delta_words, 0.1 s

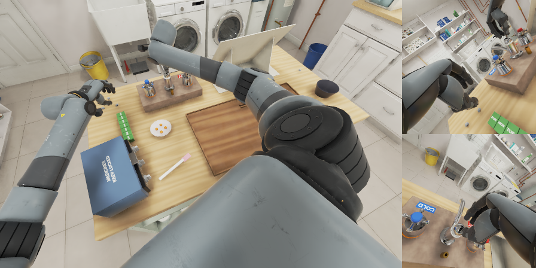R -163 465 684, -2 100 1, -17 -1 98, 18, tips 17 31 123, 25 66 125, 6 65 124, -13 40 64. L -387 486 512, 4 89 46, -8 47 -88, 32, tips 17 -23 124, 26 -71 125, 6 -71 124, -15 -71 121. Base. Head -40 57. Camera 635, 0 83 55, 100 0 0

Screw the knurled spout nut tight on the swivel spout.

R left 3 down 3 near 6 tipnear 1 ccw 1 tipright 1 open 17t499490500i500507500m500507501r500501502 L left 3 down 1 near 1 tipaway 0 open 1t500500500i500500500m500501500r500500500 B500500500
